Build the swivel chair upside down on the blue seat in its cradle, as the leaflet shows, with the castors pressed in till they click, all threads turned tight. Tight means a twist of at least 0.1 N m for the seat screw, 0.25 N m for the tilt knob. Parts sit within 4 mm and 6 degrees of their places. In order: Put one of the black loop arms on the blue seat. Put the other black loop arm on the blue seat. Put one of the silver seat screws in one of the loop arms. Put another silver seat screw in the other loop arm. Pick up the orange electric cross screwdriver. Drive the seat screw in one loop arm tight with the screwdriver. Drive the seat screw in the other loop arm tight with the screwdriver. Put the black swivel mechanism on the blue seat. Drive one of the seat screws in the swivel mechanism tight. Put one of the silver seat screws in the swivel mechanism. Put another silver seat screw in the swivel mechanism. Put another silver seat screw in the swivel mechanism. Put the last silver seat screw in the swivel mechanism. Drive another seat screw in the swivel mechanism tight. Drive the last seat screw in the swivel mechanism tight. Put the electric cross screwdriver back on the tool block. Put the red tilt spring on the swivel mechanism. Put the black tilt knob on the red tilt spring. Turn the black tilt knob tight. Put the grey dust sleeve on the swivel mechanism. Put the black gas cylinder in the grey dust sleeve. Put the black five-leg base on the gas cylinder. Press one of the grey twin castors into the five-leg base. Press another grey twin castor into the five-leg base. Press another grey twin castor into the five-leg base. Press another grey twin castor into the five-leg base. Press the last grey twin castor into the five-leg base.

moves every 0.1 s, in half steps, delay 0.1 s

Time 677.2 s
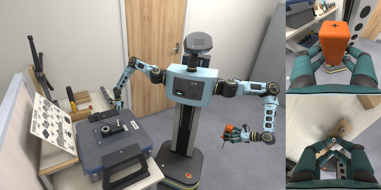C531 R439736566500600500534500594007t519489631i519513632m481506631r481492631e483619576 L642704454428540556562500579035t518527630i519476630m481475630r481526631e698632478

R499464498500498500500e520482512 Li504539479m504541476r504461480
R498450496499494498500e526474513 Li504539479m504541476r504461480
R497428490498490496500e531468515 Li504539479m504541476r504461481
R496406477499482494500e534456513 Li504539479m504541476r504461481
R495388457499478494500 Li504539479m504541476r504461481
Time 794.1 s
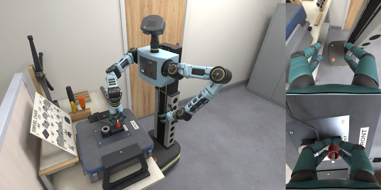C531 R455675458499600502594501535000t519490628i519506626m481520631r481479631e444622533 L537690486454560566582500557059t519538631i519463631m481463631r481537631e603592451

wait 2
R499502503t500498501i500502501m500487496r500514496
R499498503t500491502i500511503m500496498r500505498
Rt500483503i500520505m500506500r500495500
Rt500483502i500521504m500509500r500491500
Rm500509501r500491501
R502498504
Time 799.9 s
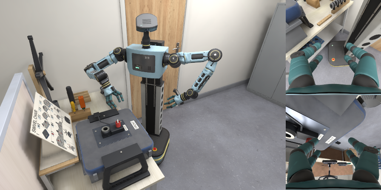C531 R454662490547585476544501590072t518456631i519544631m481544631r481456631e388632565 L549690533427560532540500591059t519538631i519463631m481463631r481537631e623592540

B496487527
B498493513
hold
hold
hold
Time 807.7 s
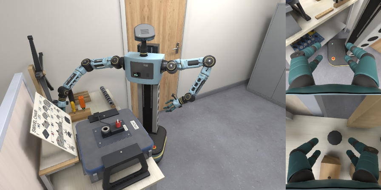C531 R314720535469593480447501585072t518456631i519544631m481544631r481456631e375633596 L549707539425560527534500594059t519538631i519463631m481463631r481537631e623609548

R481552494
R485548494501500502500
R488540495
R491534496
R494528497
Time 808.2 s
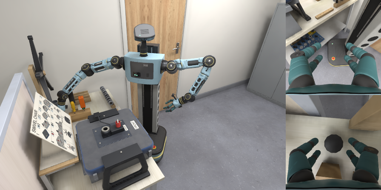C531 R310730534469593481447500585072t518456631i519544631m481544631r481456631e376641589 L549707539425560527534500594059t519538631i519463631m481463631r481537631e623609548

R496518497
hold
hold
hold
hold
Rt500512500i500488500m500487500r500512500
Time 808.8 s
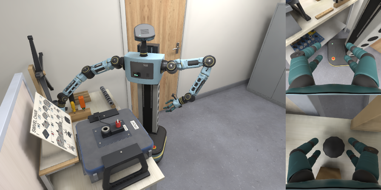C531 R309733533469593481447500585072t518456631i519544631m481544631r481456631e377643587 L549707539425560527534500594059t519538631i519463631m481463631r481537631e623609548

hold
Rt500512500i500488500m500488500r500512500
Rt500512500i500488500m500488500r500512500
Rt500512500i500488500m500488500r500512500
Rt500503499i500496499m500496499r500504499
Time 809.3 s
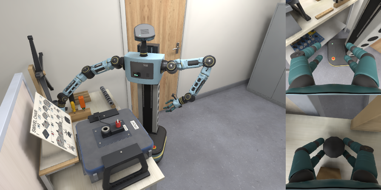C531 R309733533469593481447500585039t519473631i519528631m481527631r481474631e377643587 L549707539425560527534500594059t519538631i519463631m481463631r481537631e623609548

Rt500510497i500482495m500484495r500516495
Rt500521492i500467487m500469487r500529487
Rt500520493i500469488m500471488r500528489
hold
Rm500473489
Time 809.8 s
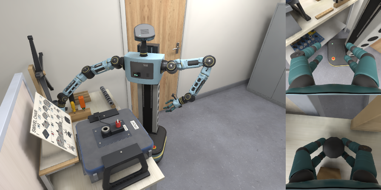C531 R309733533469593481447500585035t519475630i519526631m481524630r481476630e377643587 L549707539425560527534500594059t519538631i519463631m481463631r481537631e623609548

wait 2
R501486502
R501476502
R501464502
R501458502500504500500
R503458505498514501500t499519493i500469486m500471487r500528488
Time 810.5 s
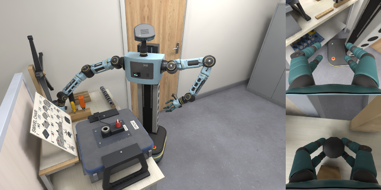C531 R309729533469593481447500585035t519475630i519526631m481524630r481476630e376640589 L549707539425560527534500594059t519538631i519463631m481463631r481537631e623609548

R503458510497524504500t499522492i500465484m500467485r500532486
R507452521497534506500t500525490i500462480m500463481r500535482
R511442533496540509500t500526489i500460479m500462480r500537481
R514430547496544509500
R515422553496544509500
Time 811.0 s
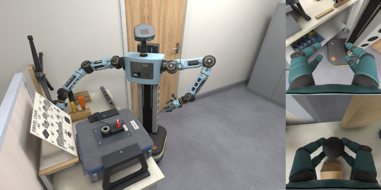C531 R310717539460591488471500596034t519476630i519526630m481524630r481477630e375631597 L549707539425560527534500594059t519538631i519463631m481463631r481537631e623609548

R516422555498540508500
R516430550499534507500
R511444542500526504500
R510458531499518503500
R506474519501512502500
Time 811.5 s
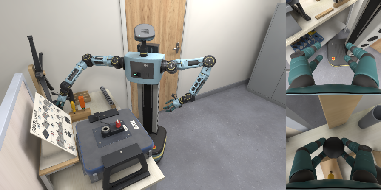C531 R312705548454589496491500600034t519476630i519526630m481524630r481477630e376621606 L549707539425560527534500594059t519538631i519463631m481463631r481537631e623609548

hold
R502494504500502500500
R501498502
hold
hold
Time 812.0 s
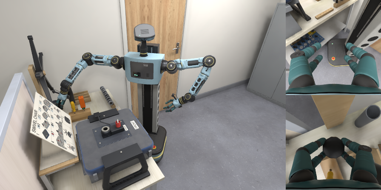C531 R313704549454589497493500600034t519476630i519526630m481524630r481477630e376620607 L549707539425560527534500594059t519538631i519463631m481463631r481537631e623609548

hold
R501494502e500500500 L501496502e500496500
R501480502e500486500 L501484502e500482500
R500462500e501472502 L503464501e499466503
R501444502e502454504 L503446501e498448505
R503440501e501450502 L503442501e498444505
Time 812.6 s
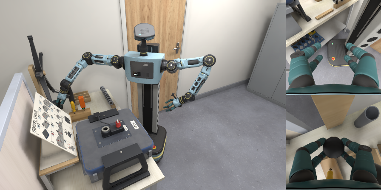C531 R313699549454589497493500600034t519476630i519526630m481524630r481477630e376616608 L549702539425560527534500594059t519538631i519463631m481463631r481537631e622604549

R503444501e501450502 L501448502e499448503
R503452501e500456500 L501454502e500456500
R502454499e499454498 L500456500e502456499
R502454499e499454498 L500456500e503456496
R503464501e498458496 L503466501e502464492
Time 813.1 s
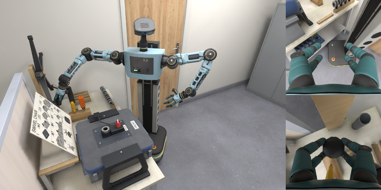C531 R313689549454589497493500600034t519476630i519526630m481524630r481477630e376606608 L549692539425560527534500594059t519538631i519463631m481463631r481537631e623594549

Rt499525490i501460479m501462480r501537481
L503494501
R501496502
Ri501460479m501462480r501537481
Ri501460479m501462480r501537481 L501498502
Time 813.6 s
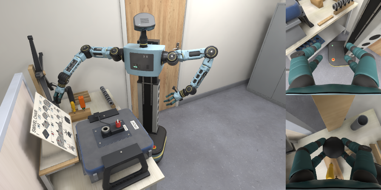C531 R313686549454589497493500600034t519476630i519526630m481524630r481477630e376603608 L549689539425560527534500594059t519538631i519463631m481463631r481537631e623592548

Ri501460478m501462479r501537481
R503496501i501460478m501462479r501537481
R518490495500496500500i501460478m501462479r501537481
R534484488500492500500i501460479m501462479r501537481
R563472477500484500500i501460479m501462479r501537481
R585462467502476499500i501460478m501462479r501537481
R607452458501470497500i501460478m501462479r501537481
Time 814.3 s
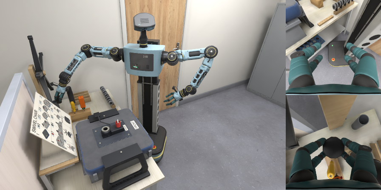C531 R319684546454589494487500599034t519476630i519526630m481524630r481477630e377600610 L549689539425560527534500594059t519538631i519463631m481463631r481537631e623592548

R620448453501468497500i501460478m501462479r501537481
R628446450501466497500i501460478m501462479r501537481
R630444450501464497500i501460478m501462479r502537481
R629446448501464497500i501460478m501462479r502537481
R630446447502464495500i502460478m502462479r502537481
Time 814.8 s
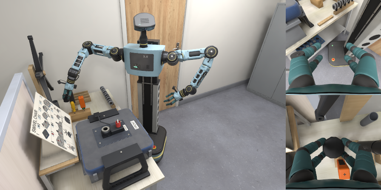C531 R343673536457589485465499594034t519476630i519526630m481524630r481477630e379596615 L549689539425560527534500594059t519538631i519463631m481463631r481537631e623592548

R630448445502464495500i502460478m502462479r502537481
R629448443502464495500i502460478m502462479r502537481
R628448442501462497500i502460478m502462479r502537481
R629448441501462497500i502460478m502462479r502537481
R629450441501462497500i502460478m502462479r502537481
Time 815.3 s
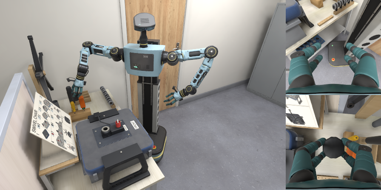C531 R369662524464590475442499582034t519476630i519526630m481524630r481477630e377598611 L549689539425560527534500594059t519538631i519463631m481463631r481537631e623592548

R628452439503464496500i502460478m502462479r502537481
R626454435503464496500i502460478m502462479r502537481
R627456433503464496500i502460478m502462479r502537481
R625458429501462497500i502460478m502462479r502537481
R624460427501462497500i502460478m502462479r502537481
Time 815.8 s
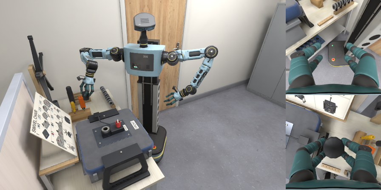C531 R398652509474591468422499562034t519476630i519526630m481524630r481477630e374610592 L549689539425560527534500594059t519538631i519463631m481463631r481537631e623591548

R623464426502464499500i502460478m502462479r502537481
R621466422502464499500i502460478m502462479r502537481
R621470418502464499500i502460478m502462479r502537481e543528358
R618474415502464499500i502460478m502462479r502537481
R616480412502464499500i502460478m502462479r502537481
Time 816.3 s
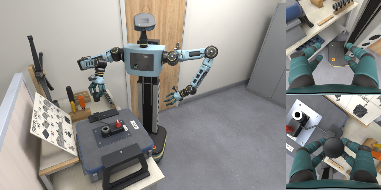C531 R423646492483592465408499540034t519476630i519526630m481524630r481477630e381619563 L549689538425560527534500594059t519538631i519463631m481463631r481537631e623591548

R611486407501462497500i502460478m502462479r502537481
R607494400503462496500i502460478m502462479r502537481
R603500396503462496500i502460478m502462479r502537481
R596510393504462498500i502460478m502462479r502537481
R587520393502462499500i502460478m502462479r502537481
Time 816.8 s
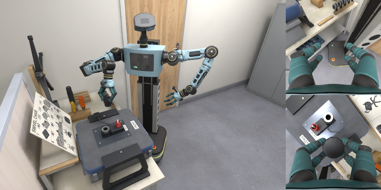C531 R446645471494594466401499515034t519476630i519526630m481524630r481477630e396619540 L549689538425560527534500594059t519538631i519463631m481463631r481537631e623591548

R570532407502464499500i502460478m502462479r502537481
R552536424500466500500i502460478m502462479r502537481
R529536450499472498500i502460478m502462479r502537481
R512528473499480498500i502460478m502462479r502537481
R501518490i502460478m502462479r502537481
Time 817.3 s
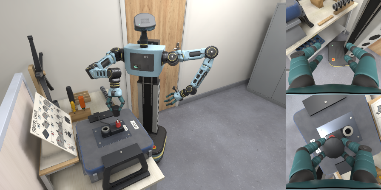C531 R457652456502595468400499492034t519476630i519526630m481524630r481477630e408618531 L549689538425560527534500594059t519538631i519463631m481463631r481537631e623591548

Ri502460478m502462479r502537481
Ri502460478m502462479r502537481
R498500501i502460478m502462479r502537481
Ri502460478m502462479r502537481
Ri502460478m502462479r502537481
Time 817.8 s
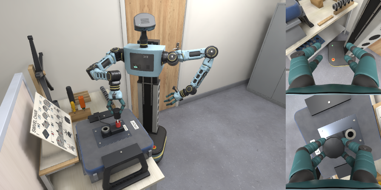C531 R457653456503594467400500490034t519476630i519526630m481524630r481477630e408619531 L549689538425560527534500594059t519538631i519463631m481463631r481537631e623591548

Rt499525491i502460478m502462479r502537481
Ri502460478m502462479r502537481
Ri502460478m502462479r503537481
Ri502460478m502462479r503537481
Ri502460478m502462479r503537481
Ri502460478m502462479r503537481
Ri502460478m503462479r503537481
Ri503460478m503462479r503537481
Ri503460478m503462479r503537481
Ri503460478m503462479r503537481
Ri503460478m503462479r503537481
Ri503460478m503462479r503537481
R496498505i503460478m503462479r503537481
Ri503460478m503462479r503537481
Ri503460478m503462479r503537481
Ri503460478m503462479r503537481
Ri503460478m503462479r503536481
Ri503460478m503462479r503536481
Ri503460478m503462479r503537481
R499502503i503460478m503462479r503537481
R500508500i503460478m503462479r503536481
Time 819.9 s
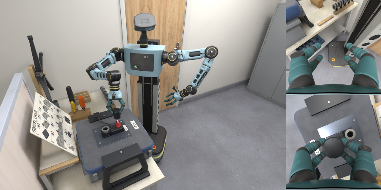C531 R457653456503594467400500491034t519475630i519525630m481524630r481477630e408619532 L549689538425560527534500594059t519538631i519463631m481463631r481537631e623591548

R501514497i503460478m503462479r503536481
R501514497i503460478m503462479r503536482
R500514500i503460478m503462479r503536482
R499512503i503460478m503462479r503537482
R499510503i503460478m503462479r503537482
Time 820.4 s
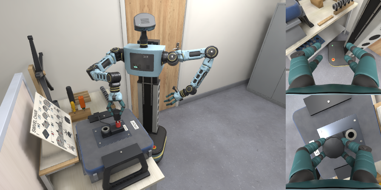C531 R457656455503594467400499491034t519475630i519525630m481524630r481477630e408620532 L549689538425560527534500594059t519538631i519463631m481463631r481537631e623591548

R499510503i503460478m503462479r503537481
R499508503i503460478m503462479r503537481
R499508503i503460478m503462479r503537481
R499508503i503460478m503462479r503537481
R497508504i503460478m503462479r503537481
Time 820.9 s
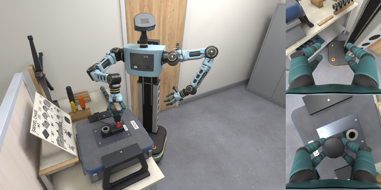C531 R457658455503594467400500490034t519475630i519525630m481524630r481477630e408621532 L549689538425560527534500594059t519538631i519463631m481463631r481537631e623591548

R497508504i503460478m503462479r503537481
R497508504i503460478m503462479r503537481
R499506503i503460478m503462479r503537481
R499504503i503460478m503462479r503537481
Ri503460478m503462479r503537481
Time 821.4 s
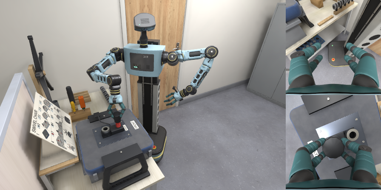C531 R457660455503594467400500491034t519475630i519525630m481524630r481477630e408622532 L549689539425560527534500594059t519538631i519463631m481463631r481537631e623591548

Ri503460478m503462479r503537481
Ri503460478m503462479r503537481
Ri503460478m503462479r503537481
Ri503460478m503462479r503537481
Ri503460478m503462479r503537481
Ri503460478m503462479r503537481
Ri503460478m503462479r503537481
Rt499521493i502467484m502468485r502531486
R499502503t499508498i501486496m501487496r501512496
R499500503t500499500i500501500m500501500r500499500
Rt500497500i500503500m500503500r500497500
Rt500496500i500504500m500504500r500496500
Rt500486500i500513500m500514500r500485500
Rt500484500i500515500m500517500r500483500
Rt500491501i500510501m500512501r500489501
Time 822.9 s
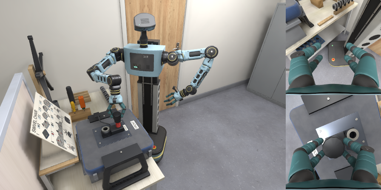C531 R457660455503594467400500491059t519462630i519537631m481536630r481464631e408622532 L549689538425560527534500594059t519538631i519463631m481463631r481537631e623591548

Ri500503501m500504501
hold
Ri500499500m500499500
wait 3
R499480510
R497460515
R496438523
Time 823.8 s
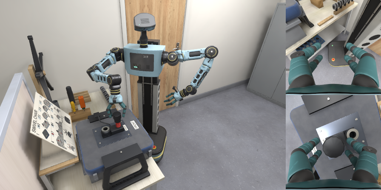C531 R457658456503594467400500490065t519459631i519540631m481540631r481459631e408621532 L549689538425560527534500594059t519538631i519463631m481463631r481537631e623591548

R495432523500498500500
R497442520504492500500
R498456513507486501500
R498474505513476502500
R498486501515468503500
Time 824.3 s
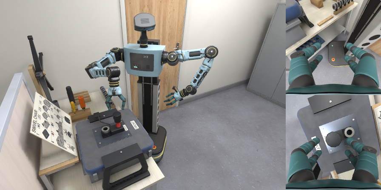C531 R457647459505595470401500484065t519459631i519540631m481540631r481459631e407616532 L549689539425560527534500594059t519538631i519463631m481463631r481537631e623591548

R497496495518464504500
R497502490518460504500
R498506488517458507500
R499510487515458507500
R499510487516458509500
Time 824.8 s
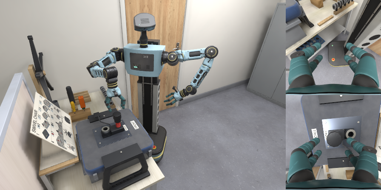C531 R457648456507599486411500454065t519459631i519540631m481540631r481459631e412612528 L549689538425560527534500594059t519538631i519463631m481463631r481537631e623591548

R499512487515458510500
R500514488515458510500
R501516490513460511500
R502514495512466509500
R501512497509472509500
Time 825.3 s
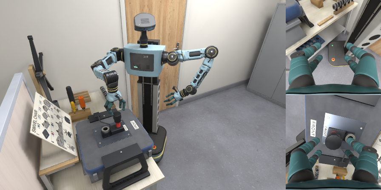C531 R457651454502600498427500431065t519459631i519540631m481540631r481459631e422609524 L549689538425560527534500594059t519538631i519463631m481463631r481537631e623591548

R500510500506478506500
R498508501503484505500
hold
hold
hold
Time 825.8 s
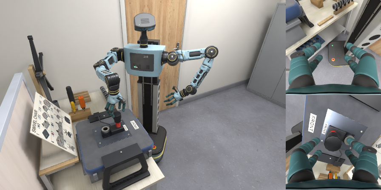C531 R457652454500600500434500425065t519459631i519540631m481540631r481459631e425608523 L549689538425560527534500594059t519538631i519463631m481463631r481537631e623591548

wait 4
R498508505t500503500i500495500m500495500r500505500
R499518507499500498500t500513498i500480497m500480497r500520497
R499526507t500505500i500493500m500492500r500507500
R498528505t500517497i500477495m500477495r500524495
R497526504t500496501i500508501m500508501r500493501
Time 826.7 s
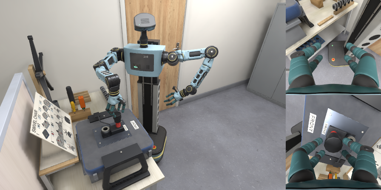C531 R457656454500600500434500425042t519469630i519527630m481526630r481473630e424610523 L549689538425560527534500594059t519538631i519463631m481463631r481537631e623591548

R499524503
R500522504t499490501i500513501m500514501r500487501
Rt499496500i500506500m500507500r500493500
Rt500499500i500502500m500502500r500498500
hold
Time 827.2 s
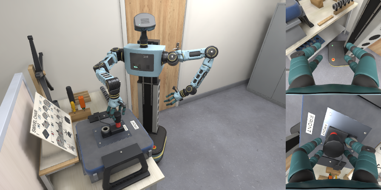C531 R457659454500600500434500425057t519463631i519537631m481537631r481463631e424612524 L549689538425560527534500594059t519538631i519463631m481463631r481537631e623591548

hold
Rt500512500i500488500m500488500r500512500
hold
Rt500512500i500488500m500488500r500512500
Rt500504499i500495499m500495499r500506499
Rt500514495i500479493m500480493r500520493
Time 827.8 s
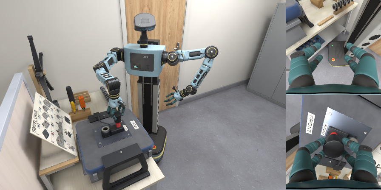C531 R457659454500600500434500425037t519474631i519527631m481526631r481475631e424612524 L549689538425560527534500594059t519538631i519463631m481463631r481537631e623591548

Rt500523490i500465484m500465484r500534484
R499498503t500520493i500469487m500470488r500529488
hold
Rt499520493i500468486m500470487r500529487
Rt499523491i500464483m500466484r500533484
Rt499522492i500465484m500467485r500532485
Rt499518494i500470488m500472489r500527489
Rt499520493i500468486m500470487r500529487
Rt499518493i500470487m500472488r500527488
R499496503
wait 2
R499494503500520500500
R499494503500546500500
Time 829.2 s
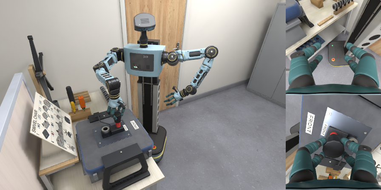C531 R457659454500600500430500428033t519476630i519525630m481524630r481477630e424612524 L549689538425560527534500594059t519538631i519463631m481463631r481537631e623591548

R499496503500582500500e508508498
R499498503500610500500t499521492i500466484m500468485r500531485
R499500503500626500500t499524490i500462481m500464482r500535482
R497500504500634500500t499526489i500459478m500461479r500538479
R497500504500636500500
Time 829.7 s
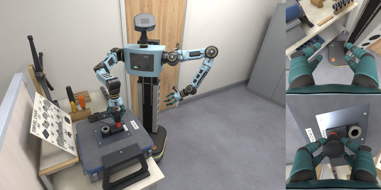C531 R457659454500600500400500490032t519477630i519525630m481524630r481477630e425613523 L549689538425560527534500594059t519538631i519463631m481463631r481537631e623591548

R497498504500638500500
R499498503500638500500
R499498503500638500500
R499498503500636500500e508514502
R499498503500636500500
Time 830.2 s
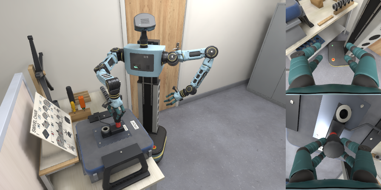C531 R457659454500600500437500577032t519477630i519525630m481524630r481477630e425615523 L549689538425560527534500594059t519538631i519463631m481463631r481537631e623591548

R500498504500636500500
R500498504500638500500
R497500504500638500500
R497498504500638500500
R497498504500636500500
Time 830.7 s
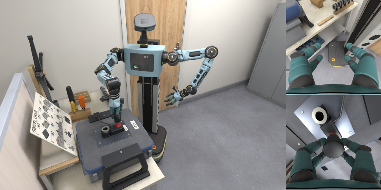C531 R457659454500600500538500592032t519477630i519525630m481524630r481477630e426617524 L549689538425560527534500594059t519538631i519463631m481463631r481537631e623591548

R500498504500636500500
R499498503500636500500
R499498503502638499500e517510498
R497498504502638499500
R498498505502638499500
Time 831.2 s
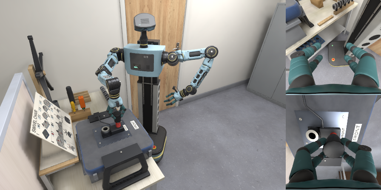C531 R457659454500600500595500530032t519477630i519525630m481524630r481477630e428620524 L549689538425560527534500594059t519538631i519463631m481463631r481537631e623591548

R498500505500636500500
R500500504500636500500
R498498505500636500500
R500498504500630500500
R500498504500594500500
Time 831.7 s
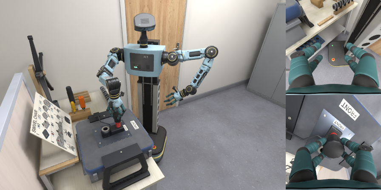C531 R457659454500600500573500432032t519477630i519525630m481524630r481477630e429622524 L549689538425560527534500594059t519538631i519463631m481463631r481537631e623591548

R500498504500552500500
hold
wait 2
Ri501459477m501461478r501538479
Rt499514496i501477492m501478492r501521492
R499500503t500501500i500501500m500501500r500501500
